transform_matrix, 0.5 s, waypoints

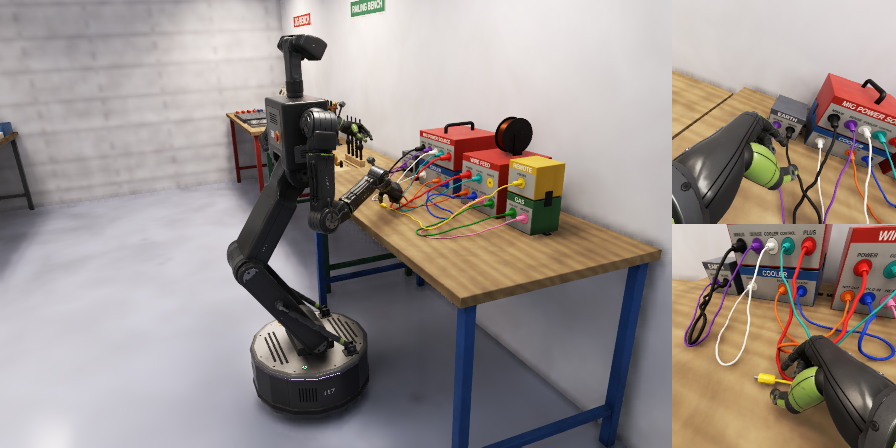R 366 -38 844, -3 61 -79, 100 5 0, 19, tips 15 23 125, 15 71 126, 7 44 74, -10 40 66, -22 40 59. L 460 353 1026, 42 -66 -63, -85 -53 -1, 18, tips 15 -23 124, 16 -70 125, 6 -43 74, -10 -40 66, -22 -39 59. Base. Camera -479 -1788 1457, 31 89 -34, 94 -35 -5
right matrix: -0.033 0.999 -0.031 0.366 0.793 0.045 0.607 -0.038 0.608 -0.004 -0.794 0.844; gripper: 0.019; thumb: 0.015 0.023 0.125; index: 0.015 0.071 0.126; middle: 0.007 0.044 0.074; ring: -0.010 0.040 0.066; little: -0.022 0.040 0.059
left matrix: 0.323 -0.851 0.415 0.460 -0.535 -0.526 -0.661 0.353 0.780 -0.009 -0.625 1.026; gripper: 0.018; thumb: 0.015 -0.023 0.124; index: 0.016 -0.070 0.125; middle: 0.006 -0.043 0.074; ring: -0.010 -0.040 0.066; little: -0.022 -0.039 0.059
base: 0.000 0.000 0.000

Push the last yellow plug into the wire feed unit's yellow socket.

right matrix: -0.054 0.997 -0.047 0.367 0.793 0.071 0.606 -0.034 0.607 -0.005 -0.794 0.842; gripper: 0.010; thumb: 0.015 0.027 0.125; index: 0.015 0.066 0.126; middle: 0.007 0.044 0.075; ring: -0.010 0.040 0.067; little: -0.021 0.040 0.058
left matrix: 0.323 -0.850 0.416 0.460 -0.536 -0.526 -0.660 0.353 0.780 -0.010 -0.626 1.026; index: 0.015 -0.070 0.125; little: -0.021 -0.039 0.058
